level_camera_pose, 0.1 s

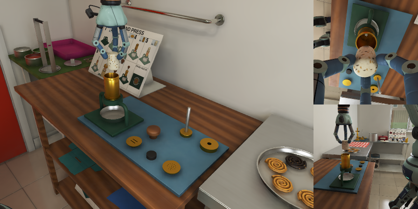R -131 240 735, 0 100 -1, 87 1 50, 35, tips 0 -27 146, 23 13 146, -20 11 146. Base. Camera 1312, 2 50 87, 100 -4 0
R467560434500600499587501550035t500500500i500500500m500500500 B500500500

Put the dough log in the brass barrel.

R464562436499600500583501556020t500503499i496498499m505497498
